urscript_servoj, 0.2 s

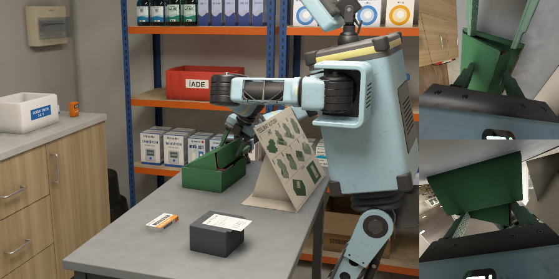R joints 69 37 -85 66 -8 61 -117, 499 -101 88, -2 100 -6, -100 -2 0, 92. L joints 103 7 -105 98 60 -77 10, 471 -34 119, 45 0 -89, -89 -2 -45, 62. Torso joints 494. Base. Camera -324 1773 641, 43 -87 -24, -90 -44 -1
servoj([1.2031, 0.6501, -1.4867, 1.1539, -0.1461, 1.0638, -2.0450]) # right
rq_move(41) # right
servoj([1.7939, 0.1168, -1.8406, 1.7096, 1.0467, -1.3476, 0.1671]) # left
rq_move(111) # left
set_torso([0.494])
set_base([0.000, 0.000, 0.0000])

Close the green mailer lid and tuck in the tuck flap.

servoj([1.2059, 0.6482, -1.5009, 1.1501, -0.1641, 1.0464, -2.0397]) # right
servoj([1.7778, 0.1144, -1.8585, 1.7091, 1.0090, -1.3386, 0.1856]) # left
rq_move(113) # left
set_torso([0.493])
set_base([0.000, 0.000, 0.0001])
